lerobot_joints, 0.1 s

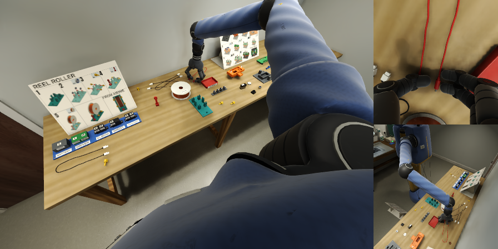R joints 97 46 -124 68 -61 16 -98, 889 -556 856, 3 5 -100, -84 -54 -5, 19, tips 0 -22 158, 15 20 160, -15 20 160. Torso joints 755. Base. Camera 119 -44 1560, 50 -29 -82, -50 -87 0
{"j1.pos": 96.7, "j2.pos": 46.5, "j3.pos": -124.3, "j4.pos": 68.1, "j5.pos": -61.0, "j6.pos": 16.4, "j7.pos": -98.2, "grip.pos": 13, "thumb_x.pos": 0.0, "thumb_y.pos": -21.5, "thumb_z.pos": 157.9, "index_x.pos": 15.2, "index_y.pos": 20.4, "index_z.pos": 159.7, "middle_x.pos": -15.2, "middle_y.pos": 20.5, "middle_z.pos": 160.2, "t1.pos": 755.3, "forward.pos": 0.0, "left.pos": 0.0, "turn_left.pos": 0.0}

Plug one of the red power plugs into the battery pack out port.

{"j1.pos": 96.5, "j2.pos": 46.2, "j3.pos": -124.4, "j4.pos": 67.7, "j5.pos": -61.0, "j6.pos": 16.6, "j7.pos": -98.3, "grip.pos": 13, "thumb_x.pos": 0.0, "thumb_y.pos": -21.8, "thumb_z.pos": 158.1, "index_x.pos": 15.2, "index_y.pos": 20.4, "index_z.pos": 159.7, "middle_x.pos": -15.2, "middle_y.pos": 20.3, "middle_z.pos": 159.5, "t1.pos": 754.9, "forward.pos": 0.0, "left.pos": 0.0, "turn_left.pos": 0.0}
